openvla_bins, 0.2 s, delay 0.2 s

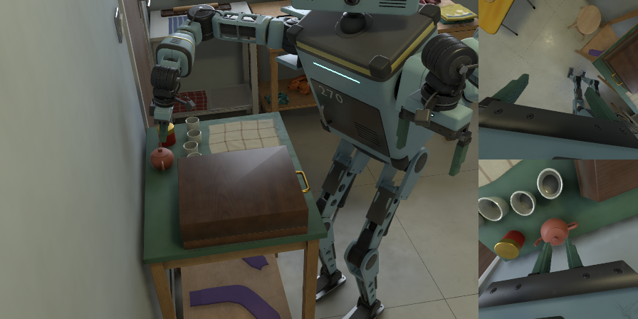R -246 -78 1571, -11 81 58, -2 58 -81, 26. L 374 -9 962, 6 80 60, -63 -44 64, 110. Base. Camera 998, -6 -80 -60

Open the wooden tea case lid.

163 134 115 125 149 144 61 128 128 128 128 128 128 255 128 128 128
